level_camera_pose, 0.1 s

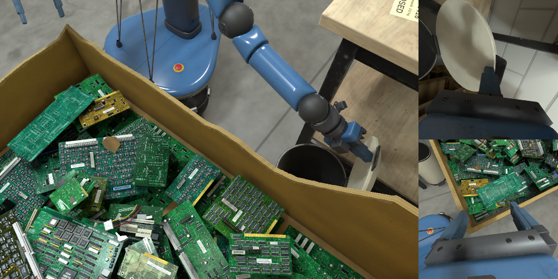R -509 715 771, 20 71 -68, -81 -27 -52, 94. L 415 889 389, 75 55 -37, 48 -84 -26, 0. Camera 1484, -3 89 45, 100 3 0
R373679443520571432419473448094 L604722347575555463548416474000

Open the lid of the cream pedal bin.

L608722345574556463550417475000
